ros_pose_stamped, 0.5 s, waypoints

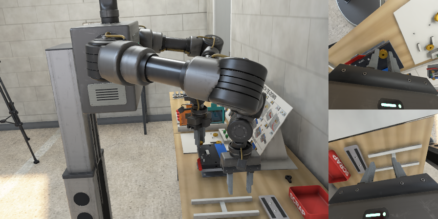R 440 -277 96, 1 0 -100, -100 -3 -1, 46. L 361 93 93, 0 0 -100, 70 71 -1, 24. Base. Camera 232 -1069 637, -1 95 -32, 100 -1 -6
right_pose: {position: {x: 0.4397, y: -0.2775, z: 0.0958}, orientation: {x: -0.717, y: 0.697, z: -0.001, w: 0.002}}
right_gripper: {position: 0.0465}
left_pose: {position: {x: 0.3607, y: 0.0931, z: 0.0929}, orientation: {x: -0.379, y: -0.926, z: 0.003, w: 0.000}}
left_gripper: {position: 0.0235}
base: {forward: 0.0000, left: 0.0000, turn_left: 0.000}

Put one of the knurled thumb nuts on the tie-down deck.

right_pose: {position: {x: 0.4398, y: -0.2779, z: 0.0957}, orientation: {x: -0.717, y: 0.697, z: -0.001, w: 0.003}}
left_pose: {position: {x: 0.3600, y: 0.0931, z: 0.0877}, orientation: {x: -0.379, y: -0.925, z: 0.002, w: 0.001}}
left_gripper: {position: 0.0000}
base: {forward: -0.0001, left: 0.0000, turn_left: 0.000}
